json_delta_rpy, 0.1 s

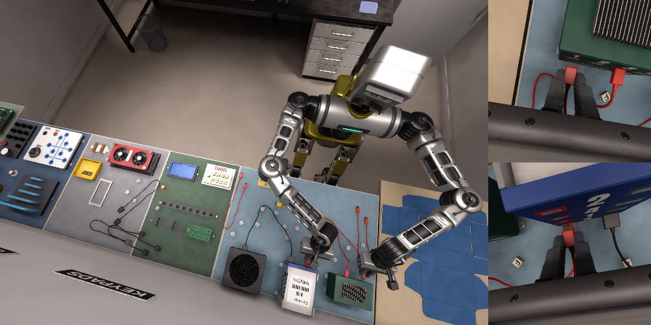R 609 -49 944, 44 0 -90, 0 -100 1, 14. L 609 164 946, 45 0 -90, 0 -100 0, 14. Base. Camera 609 -270 1935, -32 -13 -94, -24 97 -5

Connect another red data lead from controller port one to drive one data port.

{"right": {"position": {"x": 0.3, "y": 0.1, "z": -0.1}, "grip": 0.00}, "left": {"position": {"x": 0.5, "y": 0.2, "z": 0.3}, "grip": 0.00}}
